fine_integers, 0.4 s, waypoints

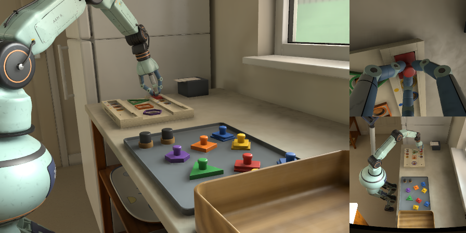R 499 416 52, 27 0 -96, 76 -61 21, 14, tips 0 -13 146, 13 9 146, -14 9 146. Base. Camera 44 -945 321, 36 90 -26, 92 -38 -5
49947,41585,5200,26951,13281,3676,1412,0,-1268,14552,1317,891,14620,-1401,892,14626,0,0,0

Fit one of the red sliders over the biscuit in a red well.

50000,41726,5080,26962,13304,3678,1854,0,-1581,14576,1626,1072,14633,-1720,1084,14652,6,2,3
